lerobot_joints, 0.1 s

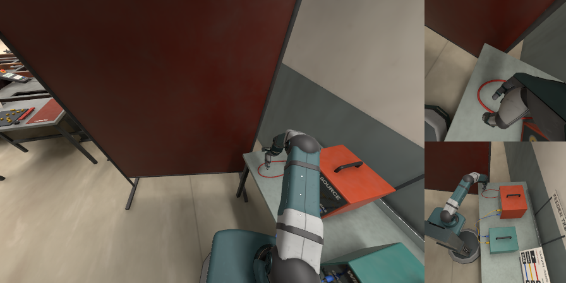R joints 9 66 71 39 -10, 630 -78 913, -54 -2 -84, 84 1 -54, 21, tips 16 22 124, 16 72 125, 6 44 74. Torso joints 797. Base. Camera 18 189 1749, 67 13 -73, 19 -98 0
{"j1.pos": 8.7, "j2.pos": 66.1, "j3.pos": 70.9, "j4.pos": 39.0, "j5.pos": -10.0, "grip.pos": 22, "thumb_x.pos": 15.6, "thumb_y.pos": 21.6, "thumb_z.pos": 123.9, "index_x.pos": 15.6, "index_y.pos": 72.0, "index_z.pos": 125.2, "middle_x.pos": 6.1, "middle_y.pos": 43.5, "middle_z.pos": 74.3, "t1.pos": 797.1, "forward.pos": 0.0, "left.pos": 0.0, "turn_left.pos": 0.0}

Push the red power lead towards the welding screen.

{"j1.pos": 9.0, "j2.pos": 69.7, "j3.pos": 68.3, "j4.pos": 38.0, "j5.pos": -9.9, "grip.pos": 22, "thumb_x.pos": 15.3, "thumb_y.pos": 21.0, "thumb_z.pos": 123.9, "index_x.pos": 15.6, "index_y.pos": 72.0, "index_z.pos": 124.9, "middle_x.pos": 6.0, "middle_y.pos": 43.6, "middle_z.pos": 74.5, "t1.pos": 797.0, "forward.pos": 0.2, "left.pos": 0.0, "turn_left.pos": 0.0}
